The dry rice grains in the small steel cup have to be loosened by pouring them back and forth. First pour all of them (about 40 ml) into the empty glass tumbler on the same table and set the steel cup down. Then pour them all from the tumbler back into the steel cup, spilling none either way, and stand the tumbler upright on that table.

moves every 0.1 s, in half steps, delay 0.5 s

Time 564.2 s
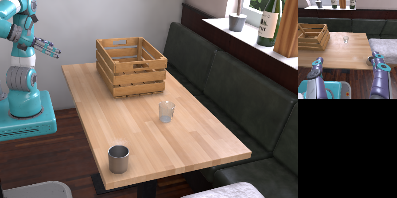C528 R418605536582546534541496409106t500437622i510562623m490562623e380577582

hold
R502500499
R505504492499498498500
R508508483496496498500
R517514471492494495500
R530520461491492494500
R543528448490494492500
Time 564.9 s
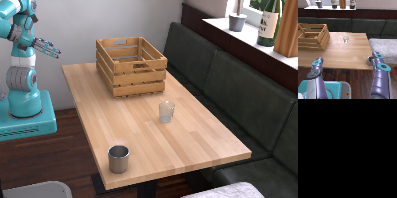C528 R418605536582546534541496409106t500437622i510562623m490562623e380577582

R559536436489500490500
R576544425491506489500
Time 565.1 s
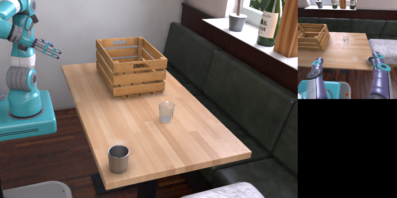C528 R419606535582546535542495409106t500437622i510562623m490562623e379577581

R592552421495512491500
R607564418497520495500
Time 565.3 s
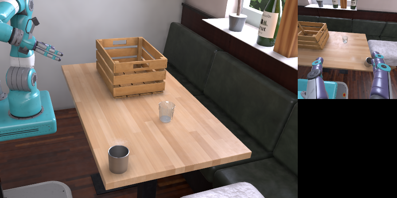C528 R421607532582545536544491411106t500437622i510562623m490562623e378576578

R615576420500528500500
R618590428505534504500
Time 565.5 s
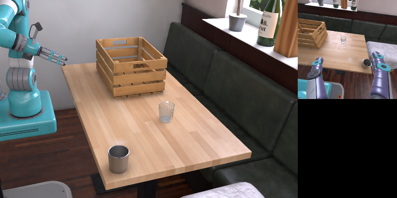C528 R427611526582544536546487412106t500436622i510562623m490562623e377575572

R610604438509538511500
R597616452510540520500
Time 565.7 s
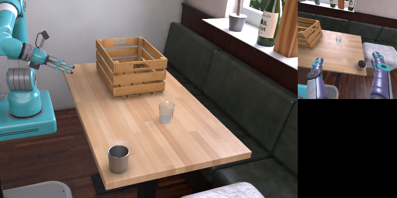C528 R435615518584542534544483412106t500436622i510562623m490562623e376574563

R582622466510540524500
R565622479509538527500
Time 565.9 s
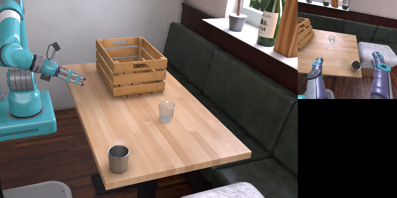C528 R450625507587541526535483408106t500436622i510563623m490563623e381574549

R544616492509534527500
R529602501508528528500
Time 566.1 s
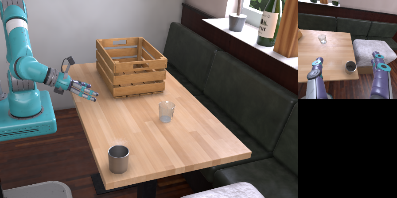C528 R460633502588543519527486405106t500436622i510563623m490563623e383575544

R516582507506522525500
R509556506503516517500
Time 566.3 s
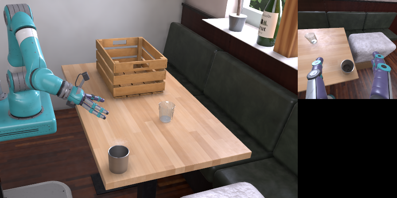C528 R470646497587549509515492401106t500436622i510563623m490563623e390578537

R502532503502510511500
hold
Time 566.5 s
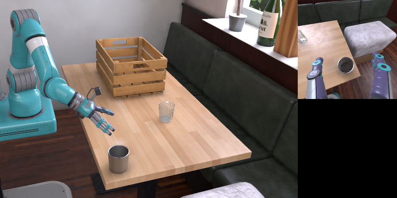C528 R477662495581559499501498400106t500436622i510563623m490563623e400582532

R500502500
hold
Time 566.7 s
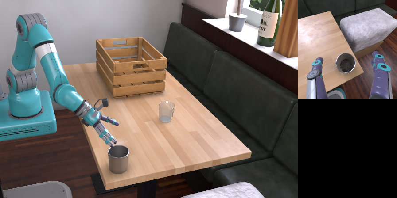C528 R478669495576565495494500400106t500436622i510563623m490563623e403584531

hold
R507512503t500505500i500495500m500495500
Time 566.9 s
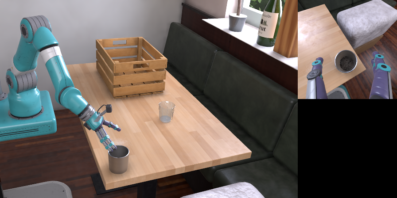C528 R479674496572569493489500401106t500436622i510563623m490563623e406586530

R510528505
R513546506t500505500
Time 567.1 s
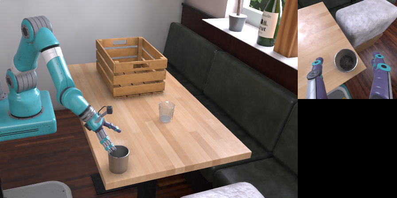C528 R479675496571570492488500401106t500436622i510563623m490563623e407586530

R513558506t500504500i500496500m500496500
R509560504t500502500i500499500m500499500
R503558501t500510503i500492502m500492502
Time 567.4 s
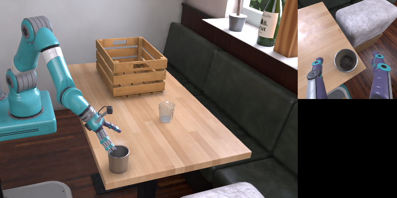C528 R479675496571570492488500401106t500436622i510562623m490562623e407586530

R500550500t500501500i500499500m500499500
R500542500t500509502i500492502m500492502
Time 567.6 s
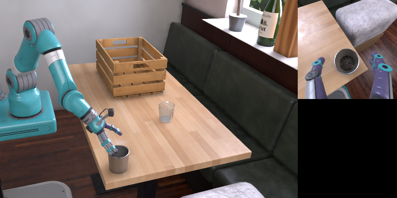C528 R480679497571570492488500401103t500441622i510558624m490558624e409587529

R500528500t500498498i500500499m500500499
R500516500t500501499i500498499m500498499
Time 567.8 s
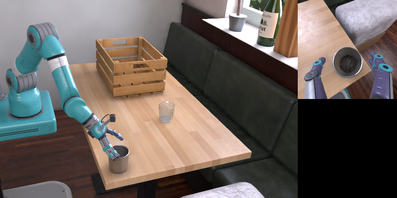C528 R482686497571570492488500401099t500443623i510556624m490556624e413591527

hold
Rt500503500i500499500m500499500
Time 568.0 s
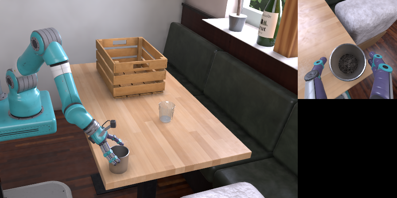C528 R482692497571570492488500401093t500446624i510554624m490554624e416594525

Rt500513501i500492501m500492501
Rt500503499i500496499m500496499
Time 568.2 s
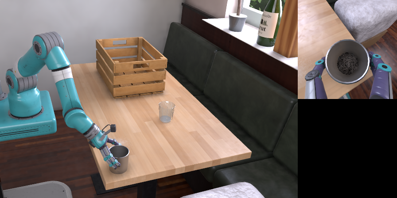C528 R482696497571570492488500401087t500450624i510551625m490551625e419598522

Rt500501499
Rt500494499i500498499m500498499
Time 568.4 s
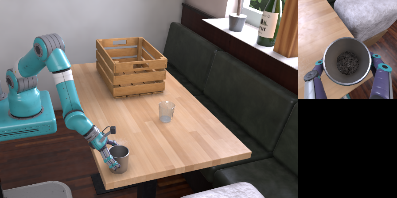C528 R482697497571570492488500401088t500448623i510551624m490551624e419599522

Ri500496500m500496500
Ri500495500m500495500
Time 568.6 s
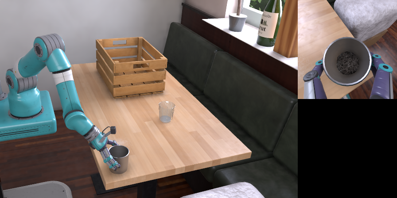C528 R482697497571570492488500401086t500450623i510550624m490550624e419599522

Rt500498500i500495500m500495500
Ri500495500m500499500
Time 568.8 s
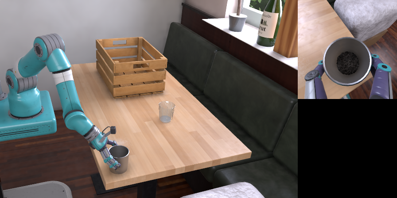C528 R482697497571570492488500401076t500455623i510545624m490545624e419599522

Ri500495500m500501500
Ri500495500
Rt500509500m500495500
Rt500519500i500490500m500487500
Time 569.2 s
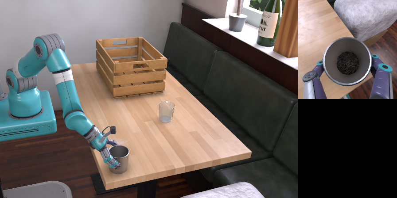C528 R482697497571570492488500401078t500450623i510542623m490543623e419599522

Rt500529498i500483498m500480498
Rt500528497i500479497m500480498
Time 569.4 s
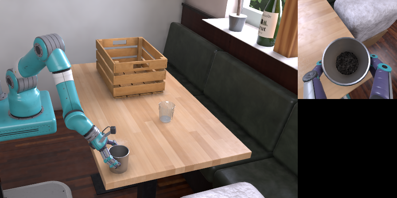C528 R482697497571570492488500401077t500449623i510541623m490542623e419599522

Rt500529496i500475496m500477497
hold
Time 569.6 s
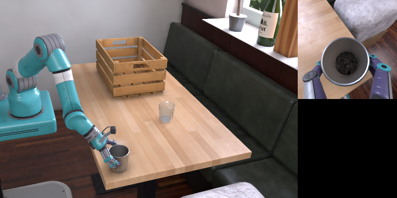C528 R482697497571570492488500401077t500449623i510539623m490542623e419599522

hold
hold
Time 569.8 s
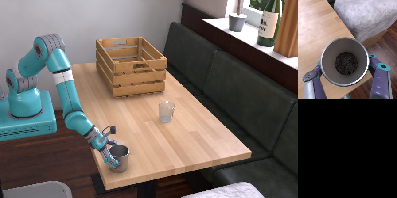C528 R482697497571570492488500401071t500453623i510538623m490539623e419599522

R500490500
R500478504
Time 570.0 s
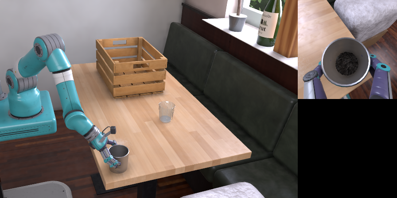C528 R482697497571570492488500401068t500456622i510538623m490539623e419599522

R506456513
R510438524504500502500
R515436533509502504500
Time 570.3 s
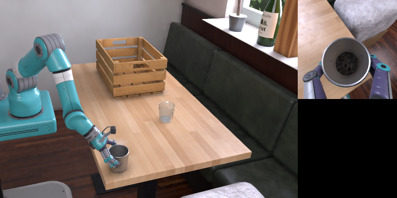C528 R482697497571570492488500401068t500456622i510538623m490539623e419599522

R518448541512504504500
R520460544513504506500
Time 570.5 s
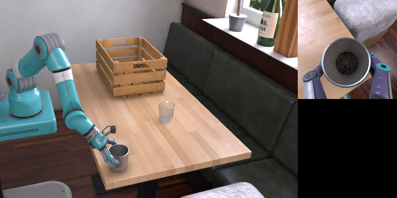C528 R482696497571570492488500401068t500456622i510538623m490539623e419598522

R520466544513502506500
R520472544515502505500
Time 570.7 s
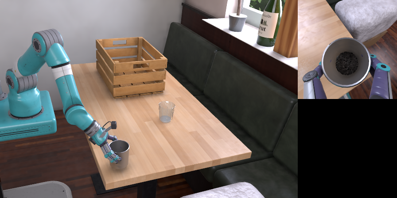C528 R483691499571570492488501401068t500456622i510538623m490539623e417595524

R520476544515504505500
R521478546515504505500
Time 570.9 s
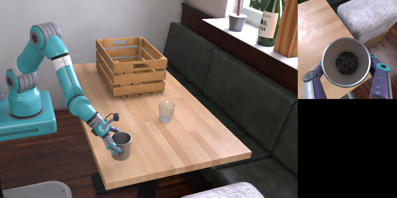C528 R484684503569572494487504401068t500456622i510538623m490539623e415591529

R523480549516504507500
R525482553517504508500
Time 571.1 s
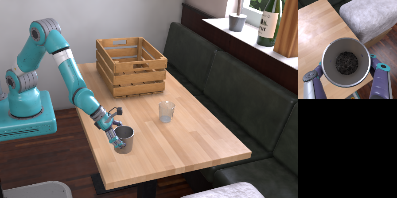C528 R487679509567574497486509401068t500456622i510538623m490539623e413587534

R525482557519504507500
R527482563519504507500
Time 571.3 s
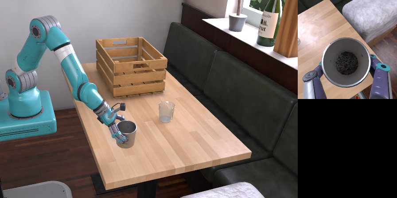C528 R488678513566575500485513402068t500456622i510538623m490539623e413587536

R530484568519506507500
R535486577521506508500
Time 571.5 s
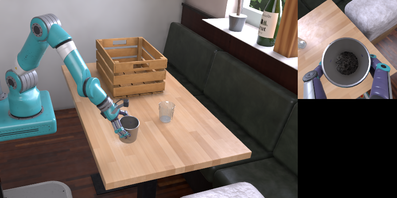C528 R491675518564576503483518403068t500456622i510538623m490539623e413586538

R538486585525506510500
R540488588525506510500
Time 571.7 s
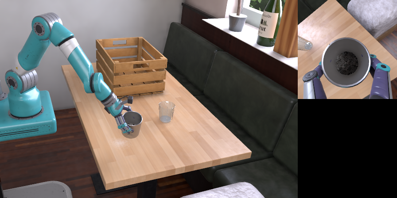C528 R494673525562578507480525405068t500456622i510538623m490539623e414585542

R541492590525506510500
R541494590524506509500
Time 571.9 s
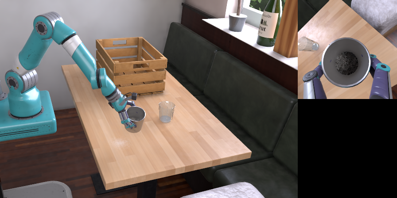C528 R496672531560579510478529407068t500456622i510538623m490539623e414585543

R541496590524506509500
R540498588524506509500
